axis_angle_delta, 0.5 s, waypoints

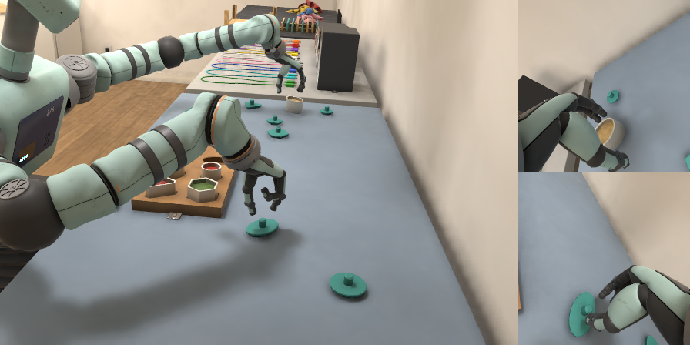R 663 -183 50, 0 0 -100, 86 52 0, 17, tips 13 19 105, 13 60 105, 6 37 63. L 685 507 81, -1 -2 -100, -85 -52 2, 60, tips 13 -3 104, 18 -76 105, 4 -76 105. Base. Camera 702 -926 463, -6 90 -42, 99 9 5

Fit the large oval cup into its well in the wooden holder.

right position: 0.0 -0.1 -0.1; rotation: 0.94 0.31 0.16 0.1; gripper: 1.7; thumb: 0.0 0.0 0.0; index: 0.0 0.0 0.0; middle: 0.0 0.0 0.0
left position: 2.0 4.6 -1.7; rotation: 0.08 0.00 1.00 8.1; gripper: 6.0; thumb: -0.1 0.0 0.0; index: 0.0 0.0 0.0; middle: 0.0 0.0 0.0
base: 0.0 0.0 0.0
